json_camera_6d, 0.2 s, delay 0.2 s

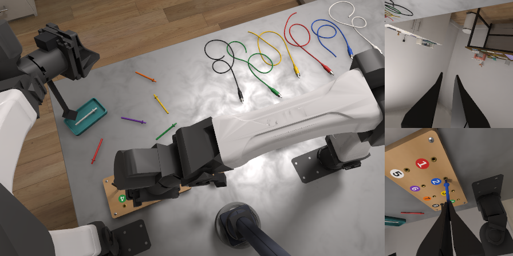R -75 134 581, -50 41 76, 20 91 -36, 4. L -232 -166 608, 45 -63 64, -89 -40 24, 20. Camera 667, 1 -36 -93
{"right": {"position": [-0.075, 0.134, 0.581], "rotation": [0.843, 0.030, 0.537, 0.196, 0.912, -0.359], "gripper": 0.004}, "left": {"position": [-0.232, -0.166, 0.608], "rotation": [-0.104, 0.671, 0.734, -0.887, -0.397, 0.236], "gripper": 0.020}}

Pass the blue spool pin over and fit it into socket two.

{"right": {"position": [-0.075, 0.135, 0.586], "rotation": [0.845, 0.027, 0.534, 0.196, 0.914, -0.356], "gripper": 0.000}, "left": {"position": [-0.232, -0.166, 0.608], "rotation": [-0.105, 0.671, 0.734, -0.886, -0.398, 0.237], "gripper": 0.019}}
